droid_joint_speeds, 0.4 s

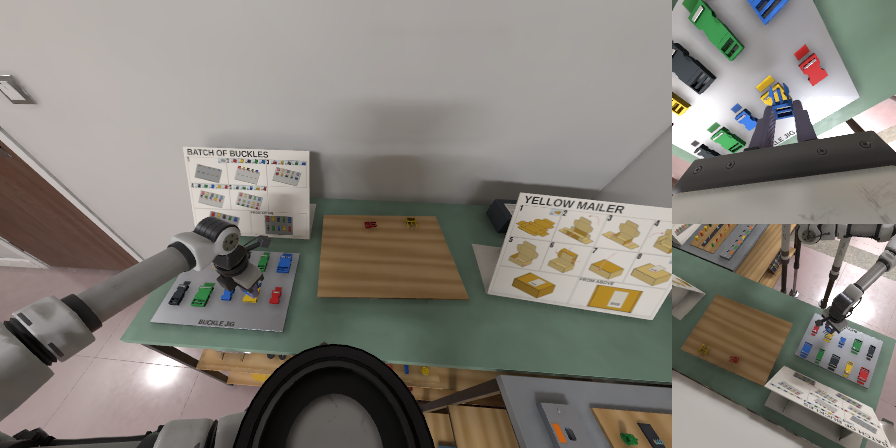R joints -99 103 101 129 86 74 3, 539 226 66, -1 0 -100, -51 -86 0, 25. Torso joints 634. Base. Camera 250 -2 626, 69 -1 -73, -2 -100 0

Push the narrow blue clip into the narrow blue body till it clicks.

[-0.36, -0.03, 0.14, -0.18, 0.04, -0.09, -0.34, 1.00, 0.000, 0.000, 0.000, 0.000]
